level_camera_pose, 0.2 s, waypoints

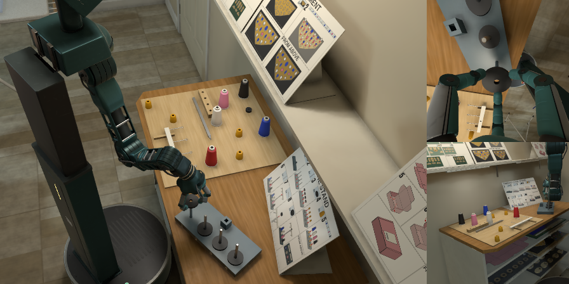R -33 1297 898, -2 100 1, -100 -2 1, 50, tips 0 -34 152, 28 16 151, -30 17 152. Base. Camera 1440, 3 74 67, 100 -4 0
R492824474498600501400498501050t500500500i500500500m500500500 B500500500

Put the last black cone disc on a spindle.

R492827474498600501400498501035t500508498i492494497m510494497
